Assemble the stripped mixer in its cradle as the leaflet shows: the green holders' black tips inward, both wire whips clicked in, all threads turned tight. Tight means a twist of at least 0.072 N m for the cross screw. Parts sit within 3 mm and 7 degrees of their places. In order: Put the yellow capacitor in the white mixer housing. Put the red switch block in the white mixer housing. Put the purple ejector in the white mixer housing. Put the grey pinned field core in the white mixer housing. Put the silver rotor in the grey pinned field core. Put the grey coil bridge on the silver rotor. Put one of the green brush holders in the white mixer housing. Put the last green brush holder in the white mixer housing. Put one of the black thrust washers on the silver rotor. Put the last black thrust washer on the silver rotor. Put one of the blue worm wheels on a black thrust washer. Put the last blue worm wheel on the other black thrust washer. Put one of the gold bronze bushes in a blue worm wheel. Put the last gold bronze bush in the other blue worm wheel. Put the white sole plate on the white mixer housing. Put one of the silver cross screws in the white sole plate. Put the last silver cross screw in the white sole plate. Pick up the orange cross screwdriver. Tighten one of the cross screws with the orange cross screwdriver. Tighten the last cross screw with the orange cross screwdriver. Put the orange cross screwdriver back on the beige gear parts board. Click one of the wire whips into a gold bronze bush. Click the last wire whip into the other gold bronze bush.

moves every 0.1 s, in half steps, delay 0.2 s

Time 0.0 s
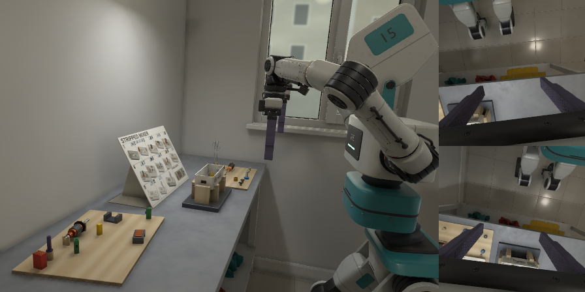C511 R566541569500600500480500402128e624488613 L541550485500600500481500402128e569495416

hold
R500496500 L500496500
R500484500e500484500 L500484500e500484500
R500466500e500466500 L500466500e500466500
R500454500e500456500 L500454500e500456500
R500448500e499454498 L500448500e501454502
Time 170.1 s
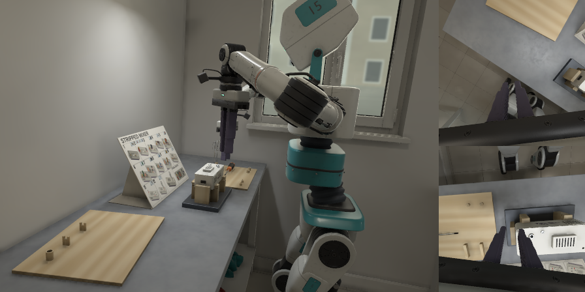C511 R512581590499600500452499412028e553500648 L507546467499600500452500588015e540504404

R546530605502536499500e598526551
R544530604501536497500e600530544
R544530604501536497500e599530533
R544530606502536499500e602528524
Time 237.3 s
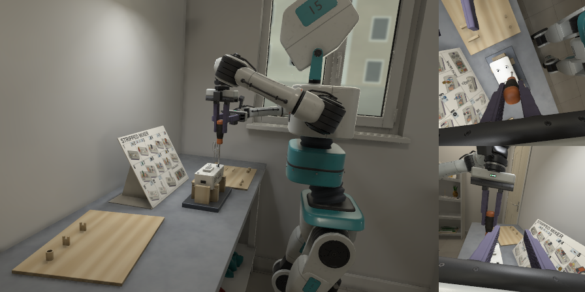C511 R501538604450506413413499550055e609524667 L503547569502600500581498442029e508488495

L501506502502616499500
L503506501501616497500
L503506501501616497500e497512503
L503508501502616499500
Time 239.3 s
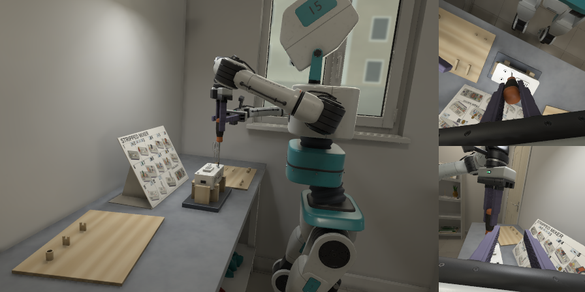C511 R501538605450506413413500550055e609524667 L503545570503600499544498410029e508489496

L497500497500386500500
L499500496500386500500
L501500497500386500500e509472489
L501498496500384500500
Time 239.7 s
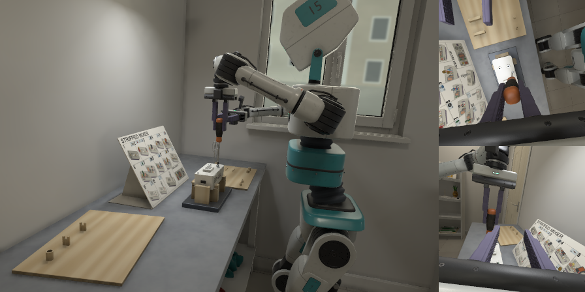C511 R501538605450506413413499550055e609524667 L502545569502600501597498475029e508486494

L501498496500384500500
L501500497500386500500
L501500497500386500500
L503500497500386500500
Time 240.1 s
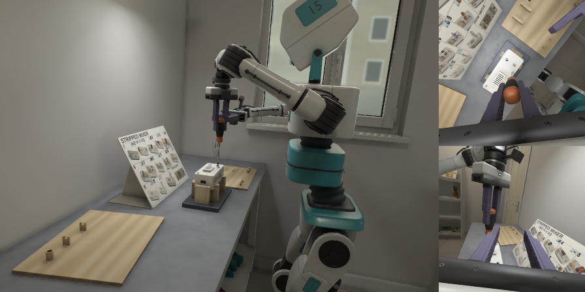C511 R501538605450506413413500550055e609524667 L502545568500600503581498559029e510480492

L503498497499386498500
L504498499499386498500e524468509
L503500501500386500500
L504500501500386500500
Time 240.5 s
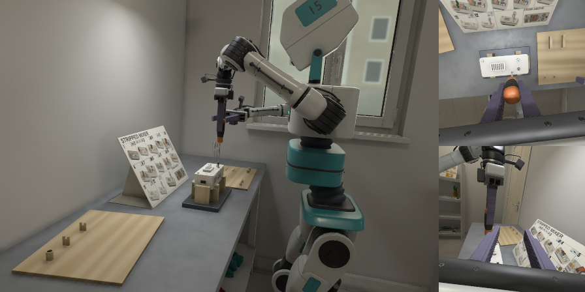C511 R501538604451506413413500550055e609524667 L503545568499600502508498600029e513475492

L504500501500394500500
L503510501500434500500
L500520500500486500500
L497516499500546500500
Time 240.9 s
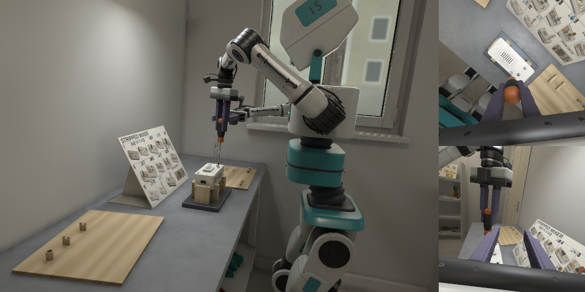C511 R501538604451506413413500550055e609524667 L504546568498600501434498575029e519468494

L495506497500590500500
L496506499498610501500
L496506499498616501500
L494506500500618500500
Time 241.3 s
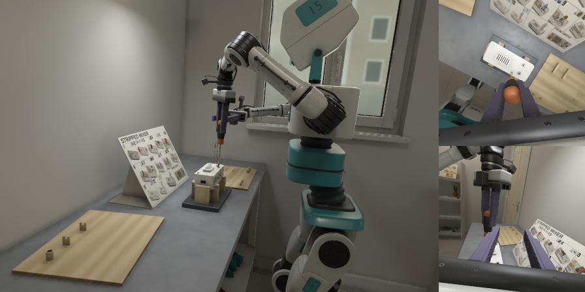C511 R501538604450506413413499550055e609524667 L504547568498600502470498595029e516471493

L494506500500616500500
L494506500501616502500e484524497
L494506502501616502500
L494506502501616502500
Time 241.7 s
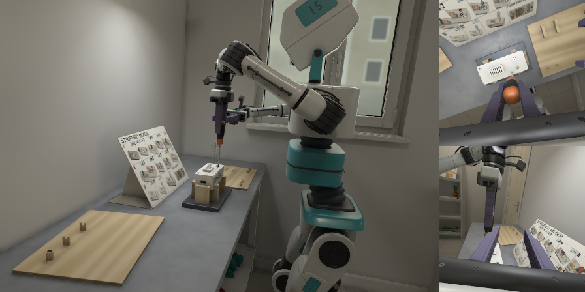C511 R501538604450506413413499550055e609524667 L503547568500600502553498585029e512478492

L495506504501616502500
L497506503503616501500
L497506505503616501500
L497506505503616501500
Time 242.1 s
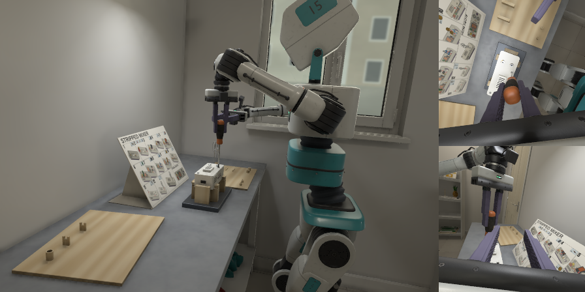C511 R501538604450506413413499550055e609524667 L503547569502600501599498514029e509483493

L499506504503616501500
L499506504503616501500
L501506504503618501500e497514505
L501506504503618501500
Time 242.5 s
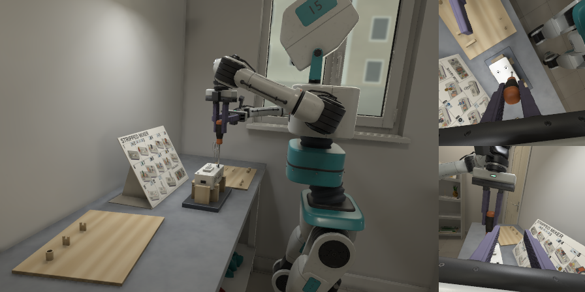C511 R501538604450506413413499550055e609524667 L503548569503600500574498433029e507488495

L501506504503616501500
L503506501502616499500
L503506501502616499500
L502506499502616499500
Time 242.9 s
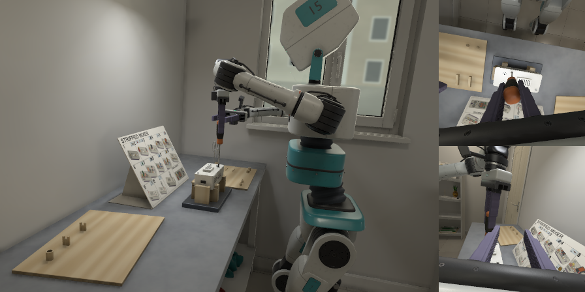C511 R501538604450506413413499550055e609524667 L503548569502600498497498400029e507491497

L502506499502608499500
L502506499502568499500
L501506502502526499500
hold
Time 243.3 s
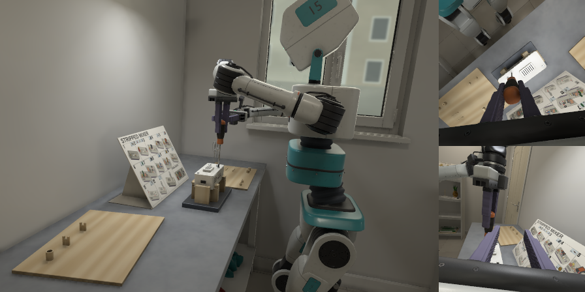C511 R501538604450506413413499550055e609524667 L504548569500600498426498432029e506494497

hold
L499496503
L496486501501494497500
L494484502502452499500
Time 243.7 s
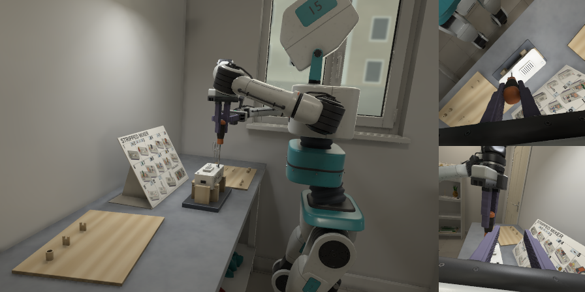C511 R501538604450506413413499550055e609524667 L504548569500600498423498436029e506494497

L496492501500408500500
L496498501500390500500e503484497
L496500499500388500500
L497500499500386500500
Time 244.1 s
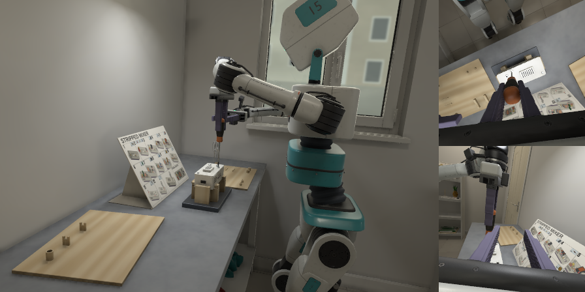C511 R501538604450506413413499550055e609524667 L503545569501600498460499408029e507493497

L497500499499386498500
L497500497499386498500e503482491
L497500497500386500500
L499498496500386500500
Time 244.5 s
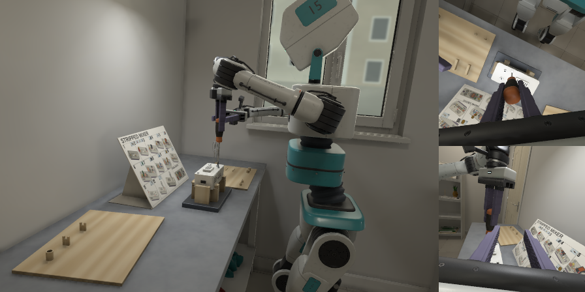C511 R501538605450506413413500550055e609524667 L502546569503600499544498410029e507490496

L501498496500386500500
L499500496500384500500
L501500497500386500500
L501498497500386500500e512472492
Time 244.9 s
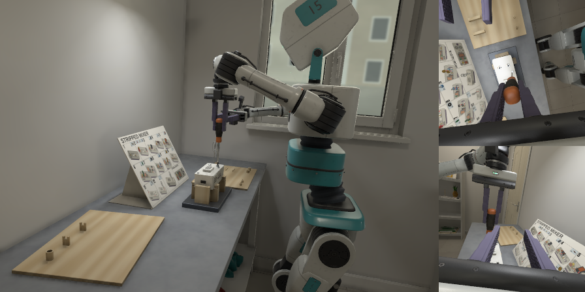C511 R501538605450506413413500550055e609524667 L502546568502600501597498475029e508485493

L503498497500386500500
L503500497500386500500
L504500499500386500500
L502498499500386500500
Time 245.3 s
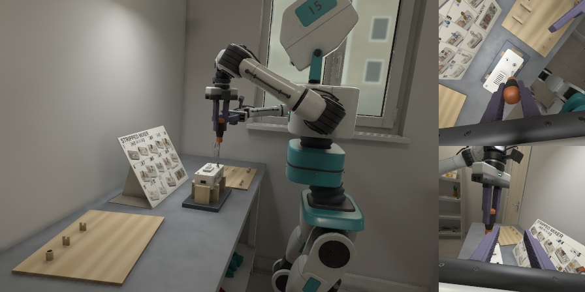C511 R501538605451506413413500550055e609524667 L503545568500600503581498558029e510480491

L504500499499386498500e521468506
L504500501499386498500
L503498503500386500500
L503500503500386500500
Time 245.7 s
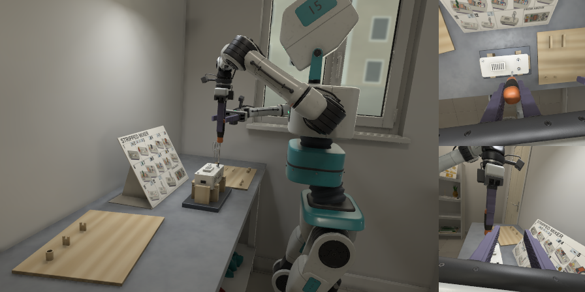C511 R501538605451506413413499550055e609524667 L503546568499600502508498600029e514474492

L503502501500392500500
L503510501500434500500
L500518500500486500500
L497514499500544500500
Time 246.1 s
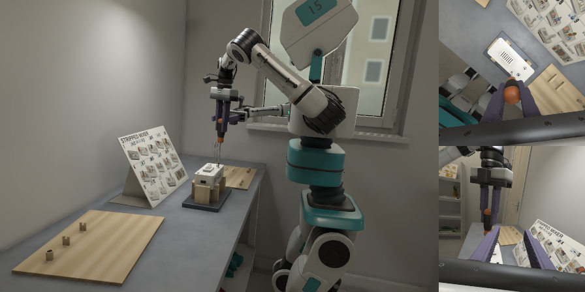C511 R501538605450506413413500550055e609524667 L504546568498600501434498575029e519468494

L497506497500592500500
L497506497500612500500
L495506497500616500500
L495506497500616500500
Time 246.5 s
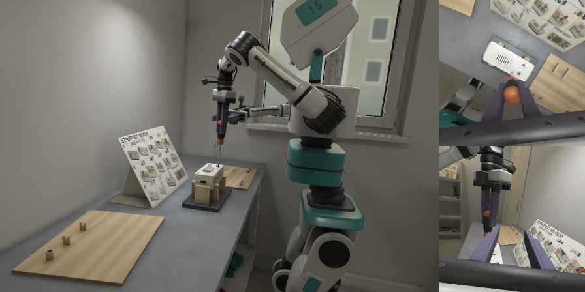C511 R501538604450506413413499550055e609524667 L504548568498600502470498595029e517471493

L495506497500616500500
L496506499499616503500e485526499
L494506500499616503500
L494506500499616503500
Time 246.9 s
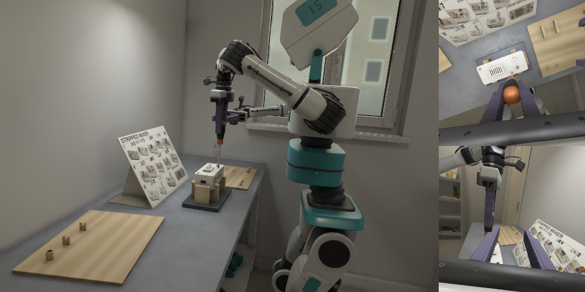C511 R501538604450506413413500550055e609524667 L503548568500600503553498584029e511477491

L494506500501616502500
L494506502501616502500
L494506502501616502500
L495506504501616502500e495518510
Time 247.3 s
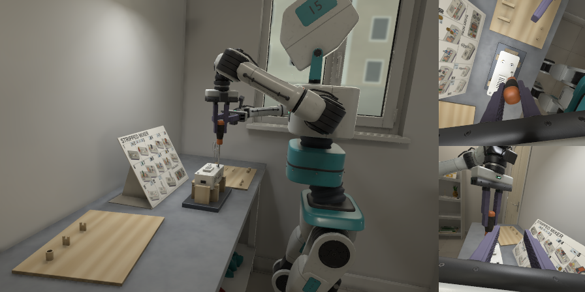C511 R501538604450506413413499550055e609524667 L503548568502600503599498514029e509483492

L497506503501616502500
L499506503501618504500
L499506503501618504500
L499506503501616502500
